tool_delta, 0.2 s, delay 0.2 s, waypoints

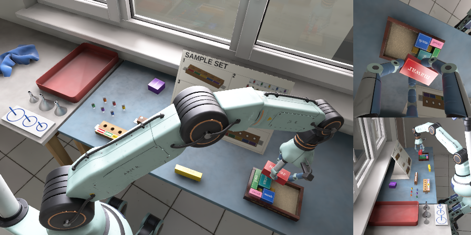R 365 731 353, -9 99 -15, -82 1 57, 42, tips 0 -28 146, 27 15 146, -25 14 147. Base. Camera 830, 2 78 62, 100 -2 0

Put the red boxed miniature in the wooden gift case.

R492455512501501480486t500503499i494497498m507499498 B500500500
